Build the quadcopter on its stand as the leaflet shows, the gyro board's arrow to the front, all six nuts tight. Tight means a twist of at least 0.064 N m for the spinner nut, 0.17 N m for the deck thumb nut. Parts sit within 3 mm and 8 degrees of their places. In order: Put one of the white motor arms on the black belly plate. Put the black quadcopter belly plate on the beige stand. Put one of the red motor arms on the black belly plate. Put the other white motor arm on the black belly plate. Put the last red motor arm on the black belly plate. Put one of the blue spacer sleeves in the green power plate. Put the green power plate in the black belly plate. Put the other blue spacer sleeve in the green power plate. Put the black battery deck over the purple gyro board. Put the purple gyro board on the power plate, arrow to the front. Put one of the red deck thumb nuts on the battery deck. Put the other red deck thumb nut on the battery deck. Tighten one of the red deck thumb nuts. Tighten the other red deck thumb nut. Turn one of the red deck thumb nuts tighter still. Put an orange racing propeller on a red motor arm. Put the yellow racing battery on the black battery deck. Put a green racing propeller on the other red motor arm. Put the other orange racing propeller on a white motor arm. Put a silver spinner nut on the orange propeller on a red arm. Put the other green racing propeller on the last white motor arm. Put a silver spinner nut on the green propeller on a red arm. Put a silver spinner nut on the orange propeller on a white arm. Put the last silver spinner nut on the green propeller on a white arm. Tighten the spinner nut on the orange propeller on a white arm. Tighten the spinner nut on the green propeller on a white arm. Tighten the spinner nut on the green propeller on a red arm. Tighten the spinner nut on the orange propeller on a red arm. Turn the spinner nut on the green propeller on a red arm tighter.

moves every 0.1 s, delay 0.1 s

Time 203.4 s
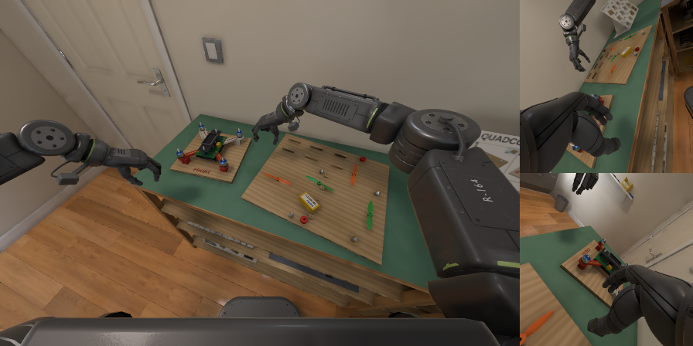C551 R504608372497600506404495529054t513506605i520573606m505572606r491533556l482533550e571557306 L419603323500600500414500450029t513481605i520440605m505439605r492466555l482466549e369556245 E500550

hold
hold
hold
hold
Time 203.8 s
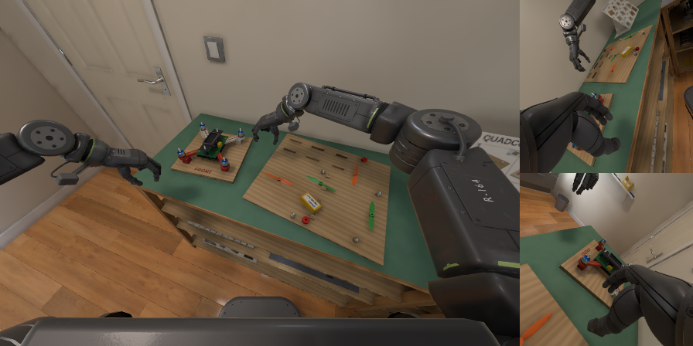C551 R505608371498600506404496529054t513506605i520573606m505572606r491533556l482533550e574557306 L420604323500600500414500450029t513481605i520440605m505439605r492466555l482466549e371557244 E500550

hold
hold
hold
hold
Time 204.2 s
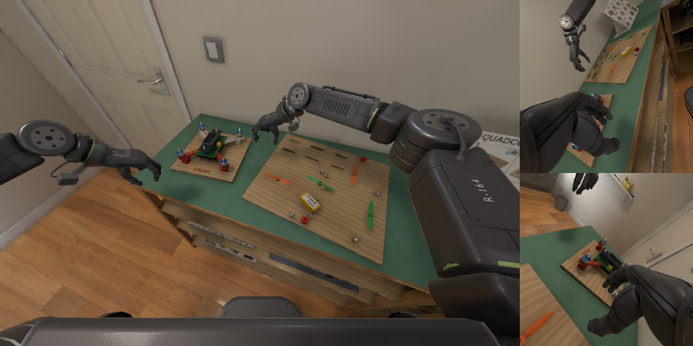C551 R504608371498600506404496529054t513506605i520573606m505572606r491533556l482533550e574557306 L419604323500600500414500450029t513481605i520440605m505439605r492466555l482466549e371557244 E500550

hold
R511499499500504500500t500501500i500498500m500498500
R522499500500509500500t500507500i500493500m500495500
R539499502499516500500t500505500i500496500
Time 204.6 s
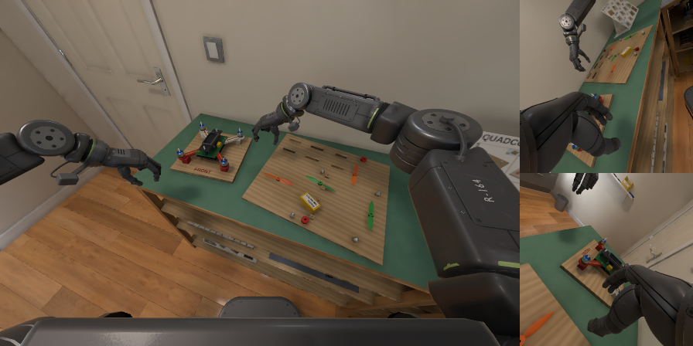C551 R507608371498600506406496533050t513508605i520570606m505570606r491533556l482533550e577556305 L419604323500600500414500450029t513481605i520440605m505439605r492466555l482466549e371557244 E500550

R552499503499522501500i500495500m500495500
R561499504499526501500t500504500i500495500m500495500e538487482
R565499504499528501500e537486480
R565499504499528500500t499504500e533485479
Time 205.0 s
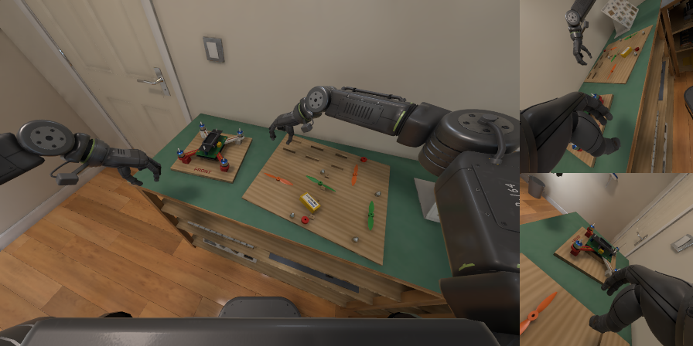C551 R526608373499600505419496559038t513513605i520564606m505564606r491533556l482533550e589552299 L419604323500600500414500450029t513481605i520440605m505439605r492466555l482466549e370557244 E500550

R565499504499529500500t500504499i499497499m500497499r500501499e530488479
R566499505499529500500t500501500i499500500m500499500r500501500e526489480
R566499505499529500500i500501500e523491481
R566499505499528500500m500501500e520491481
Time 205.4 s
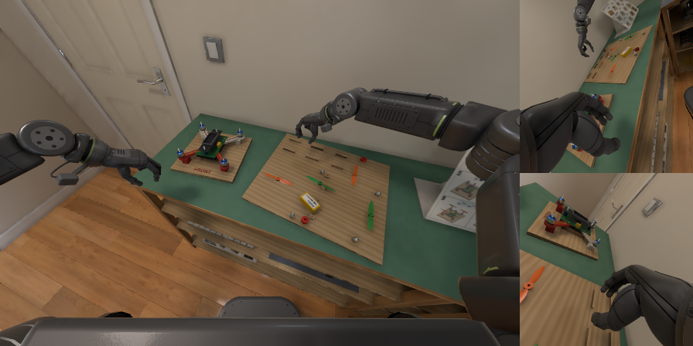C551 R546608375500600504441496580034t513516604i519562605m505562605r491534555l482533550e600548291 L419604323500600500414500450029t513481605i520440605m505439605r492466555l482466549e370557244 E500550

R566499504499528500500e517494484
R566500504499528500500e514495486
R566499504499529500500
R566499505499529500500
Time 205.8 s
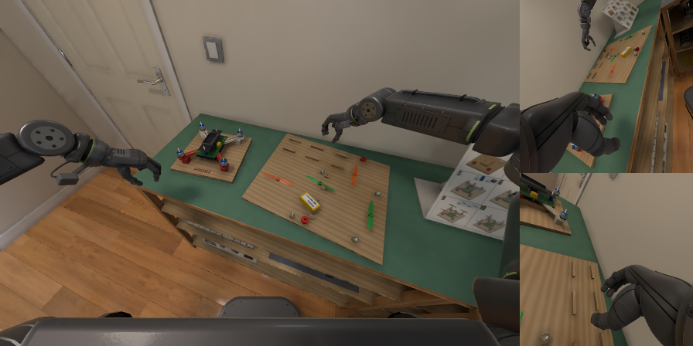C551 R569607377500600503471497596035t513515605i520563605m505563605r491534556l482533550e606546286 L419603323500600500414500450029t513481605i520440605m505439605r492466555l482466549e370557244 E500550

R566499505499529500500
R566500505499529500500
R565501505499528500500
R563509505499527500500
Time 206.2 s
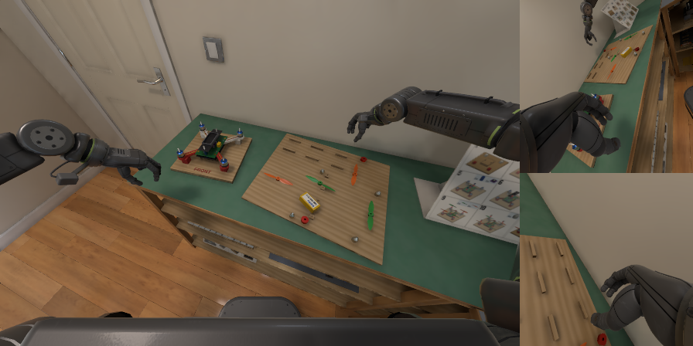C551 R592607379500600501506499600035t513515605i520563605m505563605r491534556l482533550e608547283 L419603323500600500414500450029t513481605i520440605m505439605r492466555l482466549e370557244 E500550

R557520504499525499500
R543535503499519499500
R528546502500513499500
R514544500
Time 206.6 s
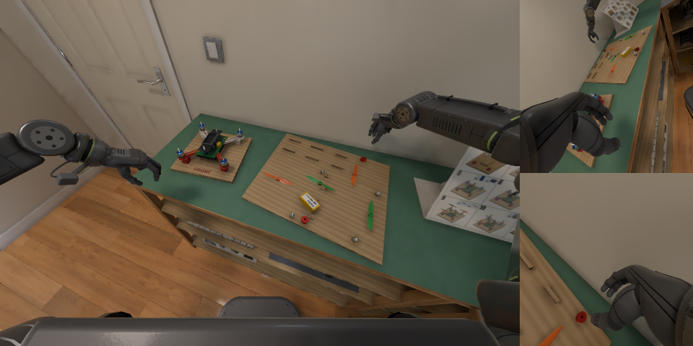C551 R611616380500600500533500594035t513515605i520563605m505563605r491534556l482533550e607553286 L419603323500600500414500450029t513481605i520440605m505439605r492466555l482466549e370557244 E500550

R505534499
R500520499
hold
R499502499
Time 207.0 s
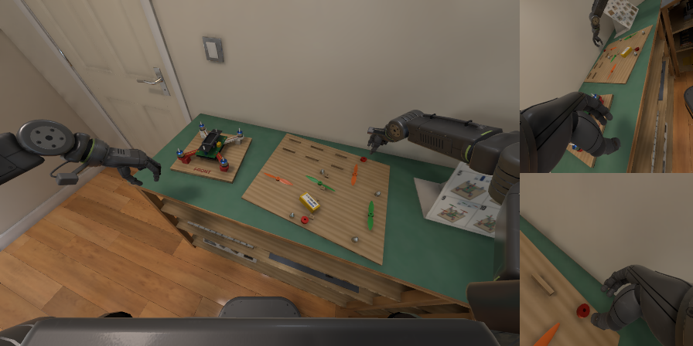C551 R613627380500600500536500593035t513515605i520563605m505563605r491534556l482533550e605558287 L419603323500600500414500450029t513481605i520440605m505439605r492466555l482466549e370557244 E500550

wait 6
R499499499
hold
hold
hold
R499507499
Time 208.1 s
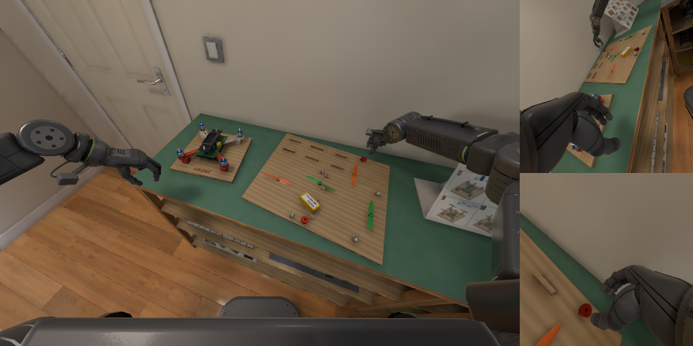C551 R613627381500600501536499593035t513515605i520563605m505563605r491534556l482533550e605558287 L419603323500600500414500450029t513481605i520440605m505439605r492466555l482466549e370557244 E500550

R498515499
R498522499499500500500
R499522499
R500521498
